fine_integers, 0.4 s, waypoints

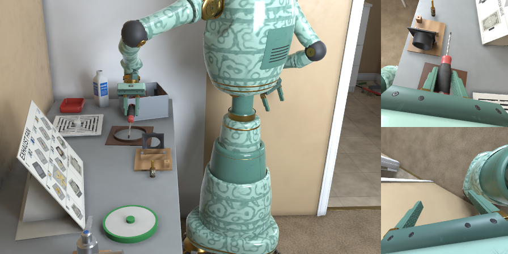R 12 -276 799, -29 -20 -94, -1 98 -21, 110. L 177 492 908, -42 36 -84, 67 74 -2, 32. Base. Camera -1140 1448 1579, 65 -64 -41, -69 -72 2
1203,-27611,79907,-334,-28314,3014,11000,17725,49226,90787,-9407,-24031,-2565,3241,0,0,0

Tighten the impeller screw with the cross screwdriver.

1223,-27630,79901,-332,-28314,3017,11000,11555,60736,84954,-8402,-22452,-3469,1465,-10,1,-1
